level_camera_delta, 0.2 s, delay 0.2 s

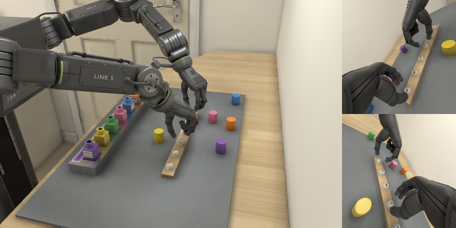R 12 441 654, -1 100 0, 91 1 41, 26, tips 13 20 105, 20 59 105, 5 59 105, -8 34 56, -18 33 50. L 54 440 804, 0 100 0, -70 1 72, 26, tips 13 -20 104, 20 -59 105, 5 -59 105, -8 -34 56, -18 -33 50. Base. Camera 499, -1 51 86, 100 3 0

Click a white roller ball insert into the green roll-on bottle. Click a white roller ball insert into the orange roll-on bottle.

R500503502500500500501t500500500i500500500m500500500r500500500l500500500 L501503501500500500501t500500500i500499500m500500500r500500501l500500500 B500500500
